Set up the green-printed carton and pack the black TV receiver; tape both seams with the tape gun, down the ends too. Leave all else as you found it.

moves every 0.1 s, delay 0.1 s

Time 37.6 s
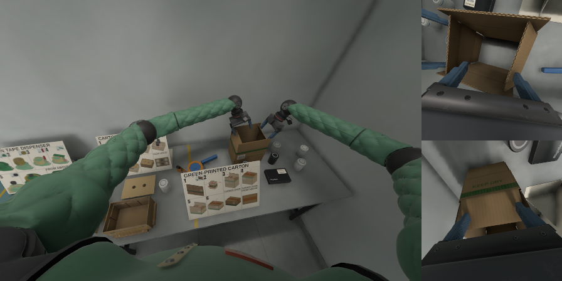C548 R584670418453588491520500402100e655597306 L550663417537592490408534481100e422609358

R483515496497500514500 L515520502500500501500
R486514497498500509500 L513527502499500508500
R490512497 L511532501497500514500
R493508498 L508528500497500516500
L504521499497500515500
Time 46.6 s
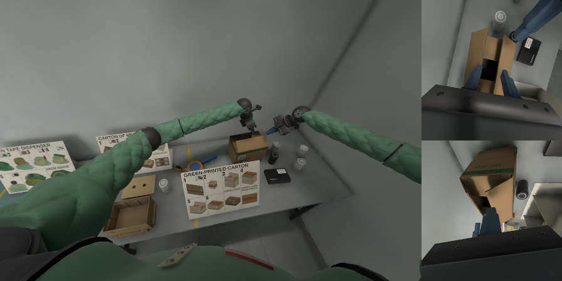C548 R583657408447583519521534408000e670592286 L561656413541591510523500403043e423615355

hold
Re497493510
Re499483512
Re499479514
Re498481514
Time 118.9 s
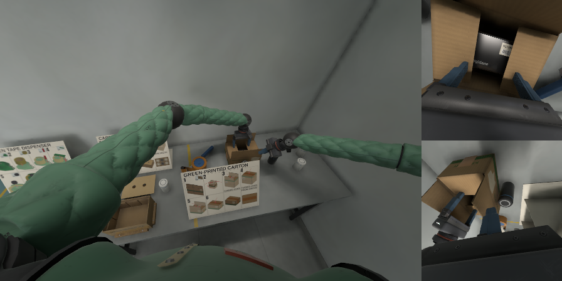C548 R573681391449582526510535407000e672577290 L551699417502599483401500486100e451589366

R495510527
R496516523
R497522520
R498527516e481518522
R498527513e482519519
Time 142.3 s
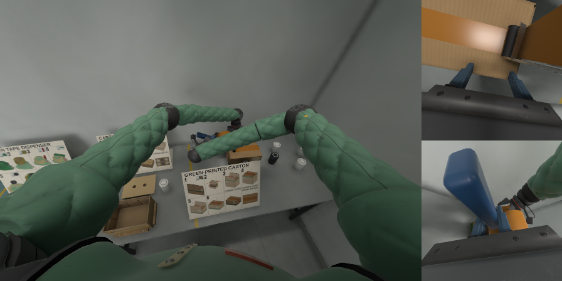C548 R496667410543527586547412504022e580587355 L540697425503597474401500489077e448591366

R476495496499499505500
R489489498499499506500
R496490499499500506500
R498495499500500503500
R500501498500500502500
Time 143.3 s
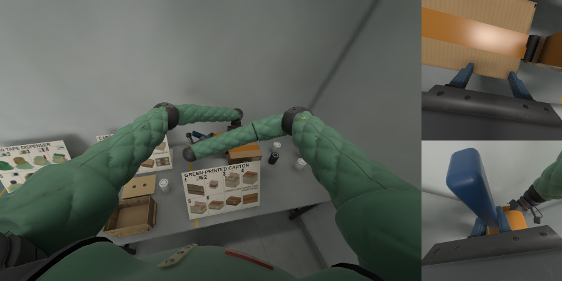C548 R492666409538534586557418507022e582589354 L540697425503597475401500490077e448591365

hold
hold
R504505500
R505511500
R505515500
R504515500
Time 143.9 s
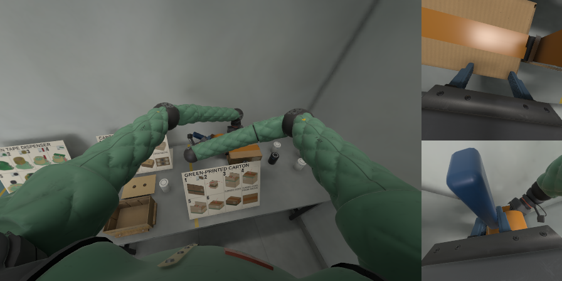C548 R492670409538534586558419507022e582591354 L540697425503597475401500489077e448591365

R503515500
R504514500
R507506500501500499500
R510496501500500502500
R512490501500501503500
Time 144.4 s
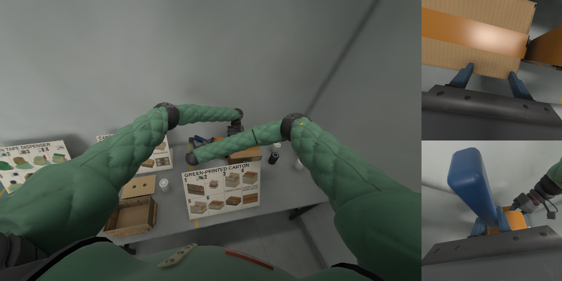C548 R494675409536536586561421507022e584594352 L540697425503597475401500489077e448591365

R512490501500501504500
R512491500500500504500
R511490501500500504500
R511490501500500503500
R510490501500501504500
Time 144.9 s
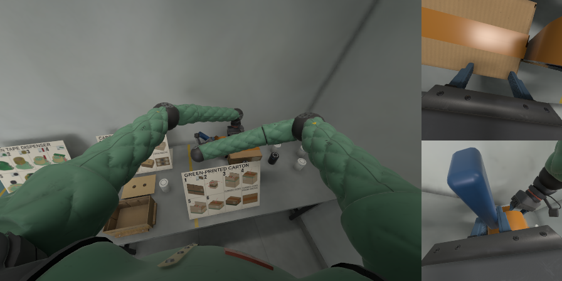C548 R498671409531542585572431508022e593592350 L540697425503597475401500489077e448591365

R510490501500501504500
R509491500500500504500
R507493500
hold
hold
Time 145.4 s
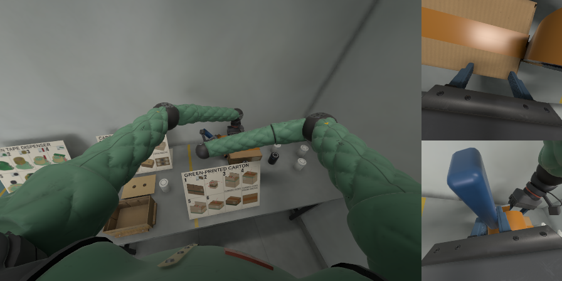C548 R501669410527546585578438509022e600591348 L540697425503597475401500490077e447591365

hold
R490495498 L498479497
R479490497 L499455497e492479506
R469478495e473494510 L499455499e496479506
R470469494e478490509 L498479497e506494501
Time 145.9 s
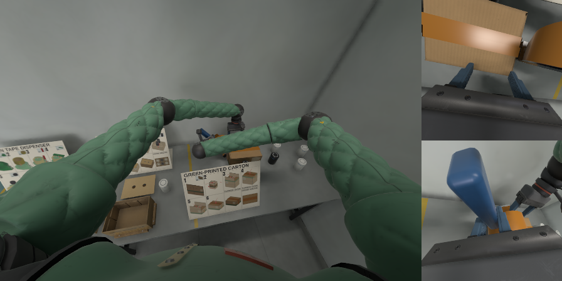C548 R495665408528545585576436508022e594590349 L539685424503597475401500489078e442583366

R479475495e486493506
Re493499502
hold
hold
hold
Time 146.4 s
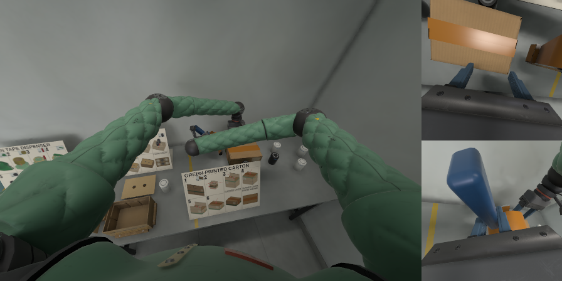C548 R490660408528545585576436508022e591589351 L539684424503597475401500489078e442583367

hold
hold
R500498498 L500498498
hold
hold
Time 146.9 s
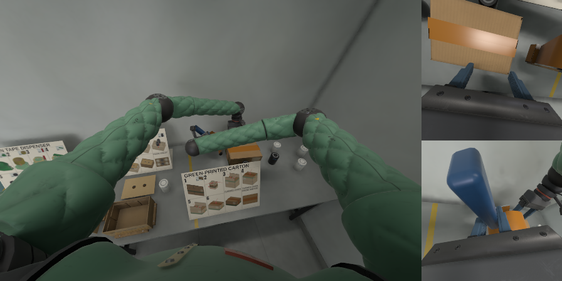C548 R490660408528545585576436508022e591588351 L540684423503597474401500489078e442583367

hold
Re494493504
R499498498e487476510
Re482465513
Re479461513
Re476461512
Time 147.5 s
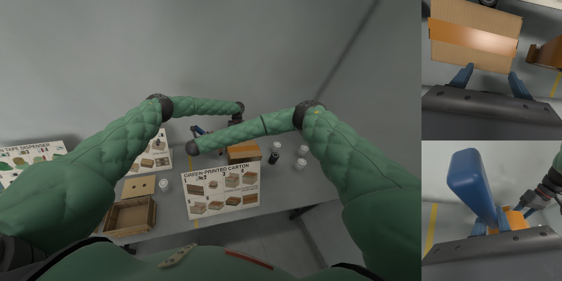C548 R490660407528545585577436508022e585576355 L540684423503597474401500489078e442583367

Re474460511
Re473462509
Re469461508
Re467462506 Le512509497
Re467466504 Le514508497
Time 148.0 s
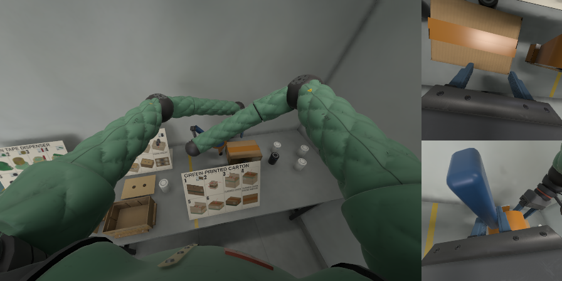C548 R490659408528545585577436508022e571553360 L540683423503597474401500489078e442582367

Re465465502
Re462470501
R499498499500500499500e460468499
Re458468497
R500500497e457474495
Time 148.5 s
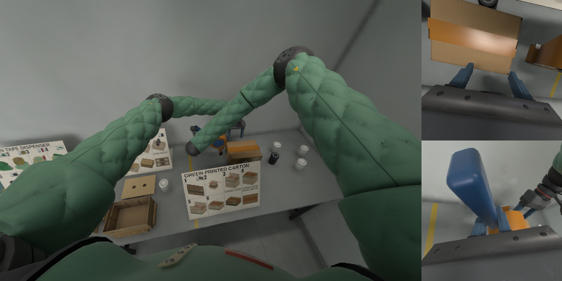C548 R490660408528545585577437509022e553536359 L540684423503597475401500489078e443583367

Re456474493
Re465482494
hold
R501497499
hold
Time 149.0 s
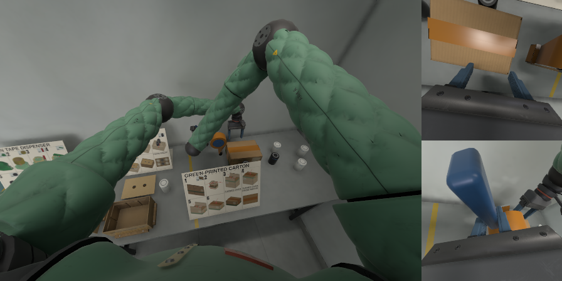C548 R490660408528545585577436509022e540526357 L540684423503597474401500489078e443583367

hold
hold
R499503496494505509500e517507503 L496473495500495500500
R497509493488510519500e539513506 L493447491500490500500
R497511493485513524500e550516506 L490431491501487500500
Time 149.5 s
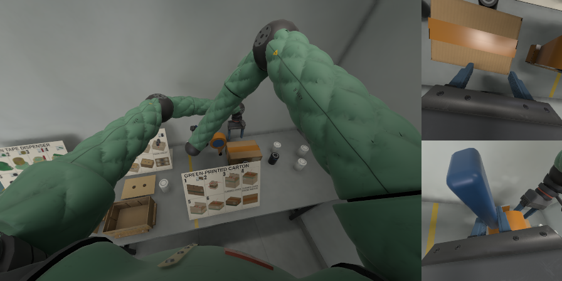C548 R490661407528552581582444508022e547527358 L539678422504597475401500485078e437576368

R497511492485513524500e550521505 L492433489500487500500
R496511493485512525500e549523503 L493434489500488500500
R495511493484512525500e560534501 L493434490500488500500
R494511492483513526500e576558497 L492434490500487500500
R495511492483514527500e575569492 L492433490500487500500
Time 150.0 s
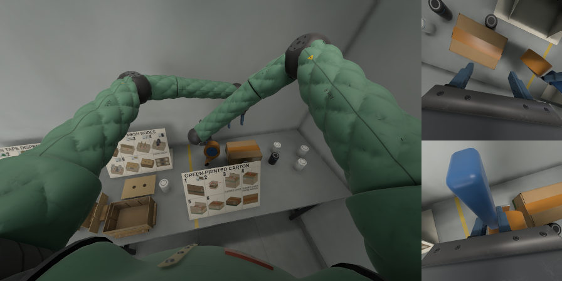C548 R487668404513581556599486497022e577541359 L534645418509597477407500464078e420557370

R496512492482516527500e561558489 L490426488500486500500
R495512492482516526500e542544489 L488426486499485500500e476466495
R493511491481516524500e533539489 L483426485499483499500e475467494
R493510491481515522500e527537489 L481432483499482499500e473470492
R494510491481515519500e520536490 L479442482499482498500e472476491
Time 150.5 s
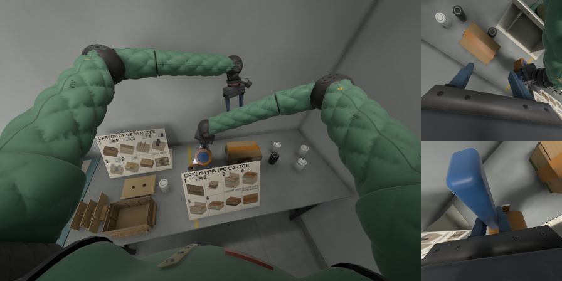C548 R484675400484595528591525467022e600563353 L528610411516597481420501440078e403537366

R495511492481515517500e516536490 L478446482499482498500e470478489
R496511492481515514500e511536491 L476456482499482498500e469482488
R498512492480514512500e507536491 L475462481499482498500
R498512491479514510500e503537491 L473469479498481497500
R499514491477515508500e500539491 L471474478498481497500
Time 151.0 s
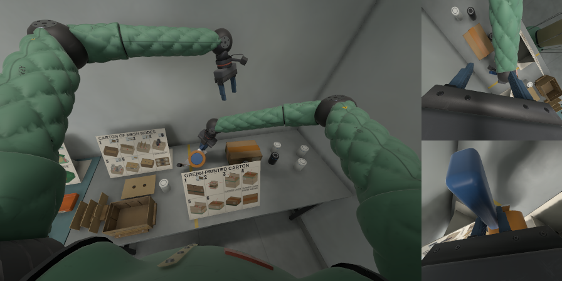C548 R482682397463593502571529436022e607578348 L516586403525596487443503418078e384524357

R499517490476515507500e496541491 L467482477498480497500
R500520490476514507500e494543490 L464488475498479496500
R500521492480512506500e492541490 L458492471498476495500
R500523494484509504500e489538491 L452495468497474494500
R500525496489506503500e486533493 L449495465497472494500
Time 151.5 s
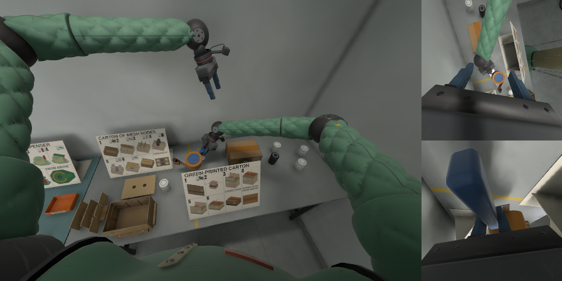C548 R481693393451584478550506414022e607596343 L497580390536593496480503402078e356522341

R500527497494504502500e485529494 L452495468497473494500
R501531498497502502500e483529494 L470496478498482496500
R501533499e481529494 L491498491
R503536500e479530494
R503534500e480527495
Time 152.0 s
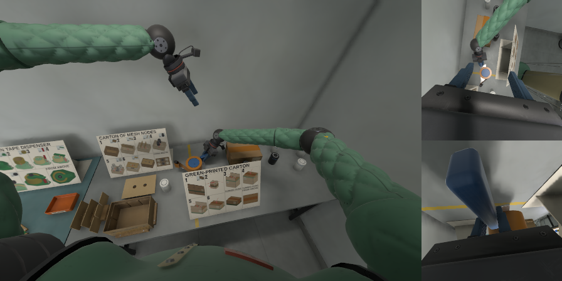C548 R482710394448581473546500411022e603608342 L481579380543590505511500401078e343523329

R502520499
R499505498
hold
hold
hold
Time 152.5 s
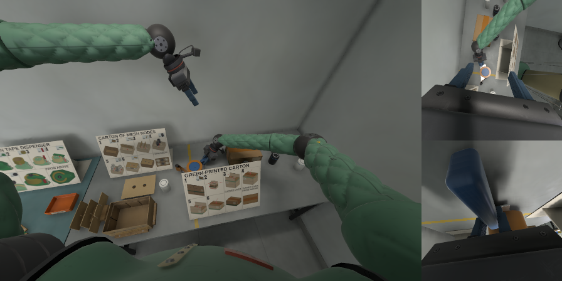C548 R482718393448581474546500411022e600611340 L481579380542590505511500401078e341523327

hold
L504499500
R503497500 L505499500
R503496499499500502500
hold
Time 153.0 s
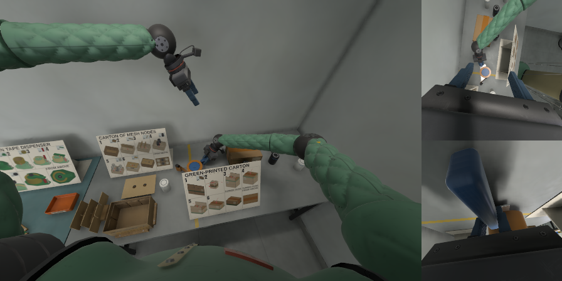C548 R482718393448581473546500411022e600611340 L482579380542590505511500401078e342523328

hold
hold
hold
R501499499
R501501499 L502499499
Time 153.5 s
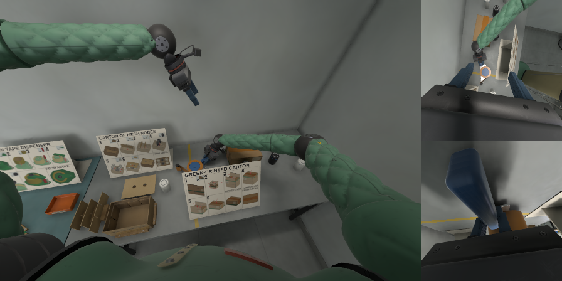C548 R482717393447581473546500411022e600612340 L482579380542590505511500401078e342523328

R501502499
R500502499
R500502499
R500502498
R501502498
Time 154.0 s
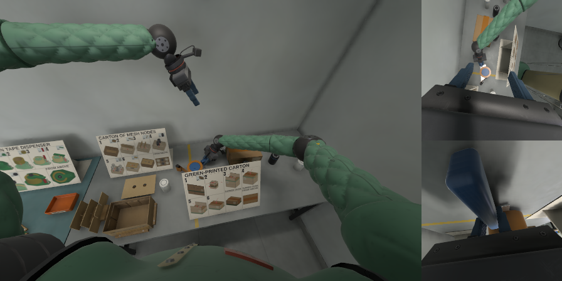C548 R482720393447581473546500411022e599613339 L482579380542590505511500401078e342523328

R501502499
R502502499
R501497499
hold
hold
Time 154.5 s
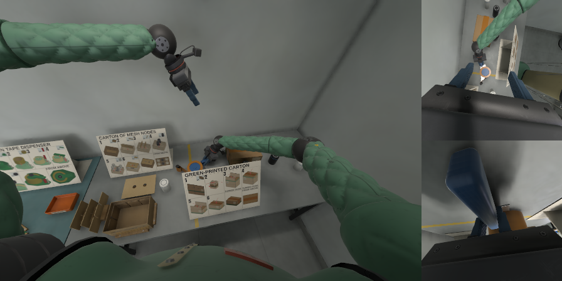C548 R482721393447580473546500411022e599614339 L482579380542590505511500401078e342523329

hold
hold
hold
R501498499500500500533
hold
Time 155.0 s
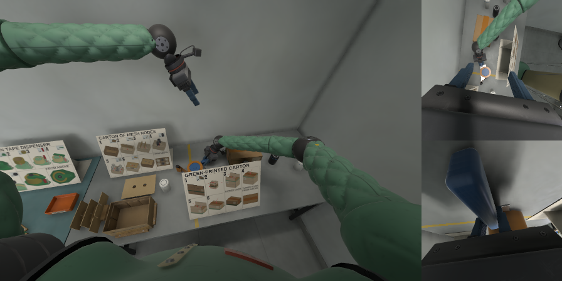C548 R482721393448581473546500411023e599614339 L482579380542590505511500401078e342523328

R501498499500500500500
hold
hold
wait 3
R500498498
hold
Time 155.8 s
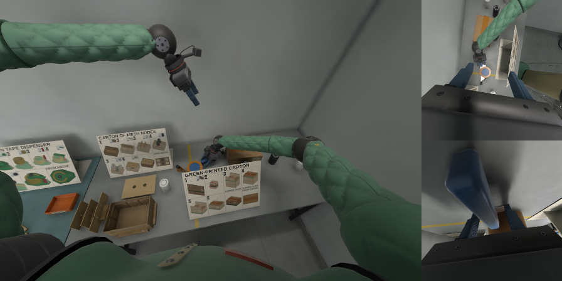C548 R482721393448581473546500411055e599614339 L482579380542590505511500401078e342523329

hold
R501495499500500500540 L501499498500500500532
R501478499500500500540
R501460499500500500540e507481507
R502449499501500500532e511474509
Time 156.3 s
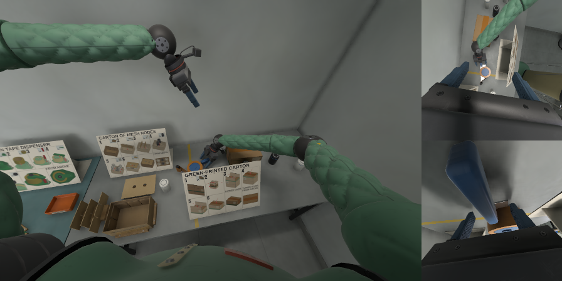C548 R482713393448581473546500411095e602610340 L482579380543590505511500401110e342523328

R505449499e512474508
R513453500500500499500e515476504
R522455502500501498500e518477502
R534459504501501498500e525475498
R542464505501501497500e528475495
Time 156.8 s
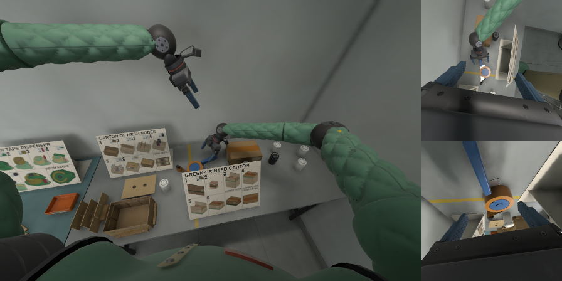C548 R490690394449583475545500411110e615594341 L482579380543590505511500401110e342523329

R551465507502501496500e530474493
R555467507502502495500e531476490
R558468508502502495500e532476487
R556470507501502496500e528479487
R558473508501501496500e528480485
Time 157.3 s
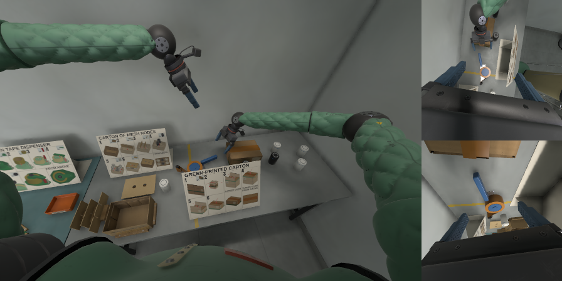C548 R517674399455587480542500409110e633579335 L481579380543590505511500401110e341523328

R559478508502501495500e526485484
R561484509502501495500e524487484 L501498499
R561489508501502496500e521492484
R563495509501502497500e519496484
R564499509502501496500e517496485
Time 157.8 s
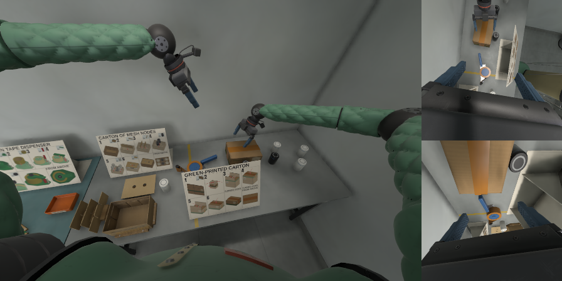C548 R548667404461590483539500408110e649571324 L481579380543590505511500401110e341523328

R564502509502501496500e514498487
R564502510501502496500e513502486
R564501510501502497500e511502488
R564502510502501496500e509501490
R564502510502501496500e507501492
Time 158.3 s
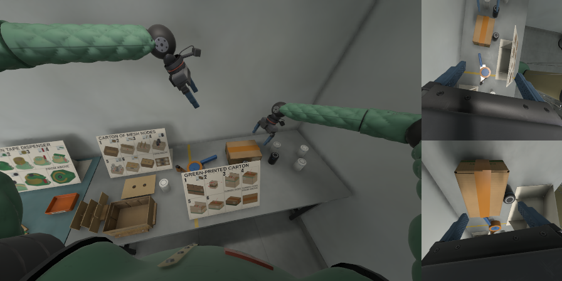C548 R581668409466593487537500407110e658568314 L481579380542590505511500401110e341523328

R562501509502501496500e505503494
R562501509501502496500e503503496
R559501509501502496500e501503498
R538500505
R513499501501500499500
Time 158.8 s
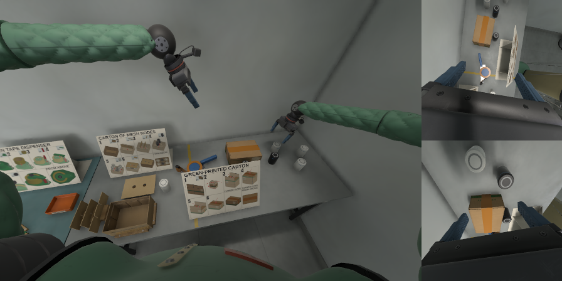C548 R610670414471595489534500406110e663567308 L481579380542590505511500401110e341523329

hold
hold
hold
hold
L498499498
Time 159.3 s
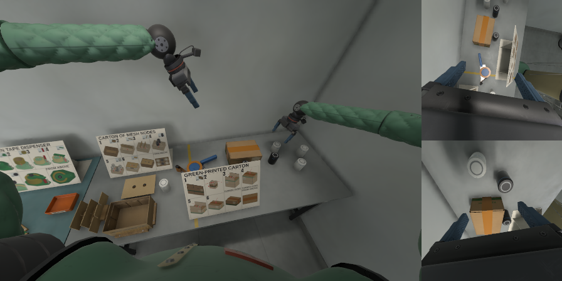C548 R610670414471595489535500406110e663567308 L481579380542590505511500401110e341523329

R498498499 L497499498
R497498499 L496498498
L497498498
hold
hold
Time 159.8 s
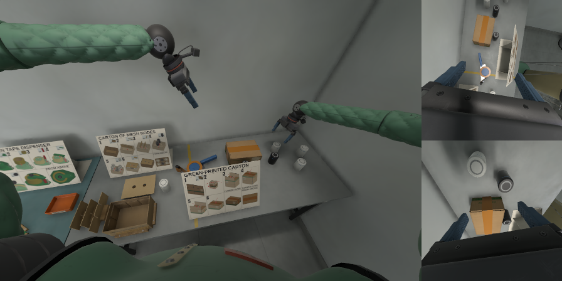C548 R609670414471595489535500406110e663567308 L480579380542590505511500401110e340524328

hold
hold
hold
R499498499
hold
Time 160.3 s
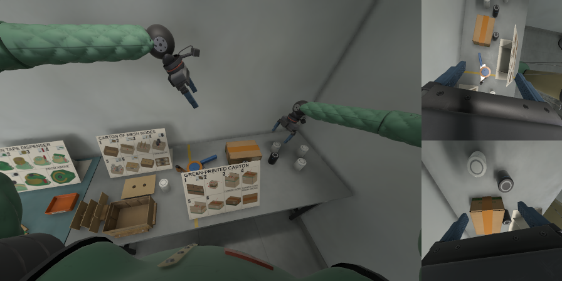C548 R609670414471595489535500406110e663567308 L480579380542590505511500401110e340524328

hold
